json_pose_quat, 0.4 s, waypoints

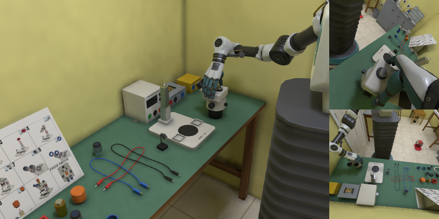R 449 -390 861, 0 0 -100, 9 100 0, 96, tips 15 -23 117, 21 110 123, 4 110 123, -12 112 118, -28 107 100. Base. Camera 123 946 1570, 35 -78 -51, -92 -39 -4
{"arm": {"position": [0.449, -0.390, 0.861], "rotation": [0.000, -0.047, -0.999, 0.000], "gripper": 0.096, "thumb": [0.015, -0.023, 0.117], "index": [0.021, 0.110, 0.123], "middle": [0.004, 0.110, 0.123], "ring": [-0.012, 0.112, 0.118], "little": [-0.028, 0.107, 0.100]}, "base": [0.000, 0.000, 0.000]}

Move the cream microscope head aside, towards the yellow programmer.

{"arm": {"position": [0.449, -0.391, 0.861], "gripper": 0.094, "thumb": [0.015, -0.013, 0.122], "index": [0.021, 0.108, 0.124], "middle": [0.004, 0.103, 0.125], "ring": [-0.012, 0.105, 0.121], "little": [-0.028, 0.102, 0.103]}}
